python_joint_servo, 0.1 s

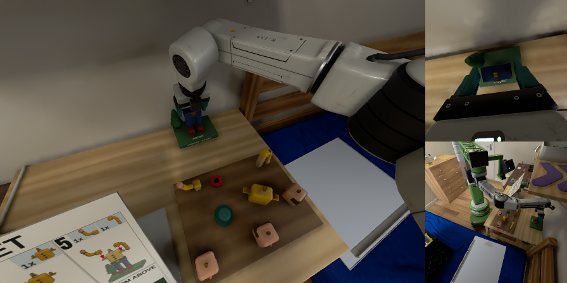R joints -1 91 -92 69 -100 68 30, 856 423 123, 30 27 -91, 67 -74 0, 75. Torso joints 339. Base. Head 20 53. Camera 512 220 452, 57 21 -80, 34 -94 0
arm.servo_j([-0.018, 1.593, -1.601, 1.204, -1.742, 1.182, 0.523])
arm.gripper.move(0.075)
torso.move(0.339)
base.move(0.000, 0.000, 0.000)
head.move(0.346, 0.922)

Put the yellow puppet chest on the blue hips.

arm.gripper.move(0.078)
head.move(0.344, 0.921)
